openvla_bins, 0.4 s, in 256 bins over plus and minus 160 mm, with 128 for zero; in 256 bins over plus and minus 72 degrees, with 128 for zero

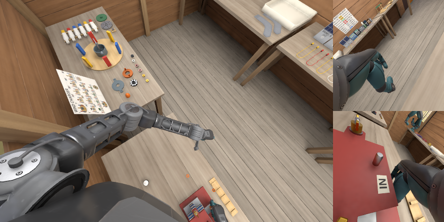R 297 638 791, -7 32 94, -4 -95 32, 7, tips 18 31 107, 18 61 109, 6 45 64, -10 42 58. L 259 188 824, 0 33 94, -100 8 -3, 18, tips 17 -24 107, 17 -70 108, 6 -43 74, -10 -40 66. Base. Camera 997, 0 -33 -94

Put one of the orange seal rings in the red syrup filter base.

128 128 127 128 128 128 24 128 124 129 127 134 130 128 128 128 128 128 128 128 128 128 128 128 128 48 128 128 128 128 128 128 128 128 128 128 128 128 128 128 128
